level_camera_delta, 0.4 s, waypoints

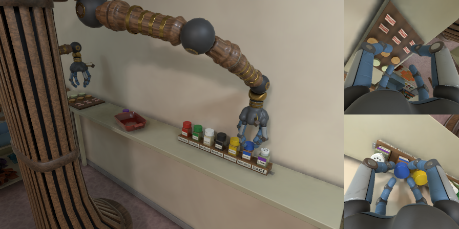R 375 546 978, 0 100 1, -52 -1 85, 54, tips 0 -37 179, 37 0 179, 0 37 178, -37 0 179. L -714 497 1798, 0 100 0, 76 0 -64, 75, tips 0 47 179, 47 0 179, 0 -47 179, -47 0 179. Base. Camera 1531, 0 39 92, 100 -1 0

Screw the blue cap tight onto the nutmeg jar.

R500500500500412500500t500500500i499500500m500500500r500500500 L500500501500501498500t500500500i500500500m500500500r500500500 B500500500
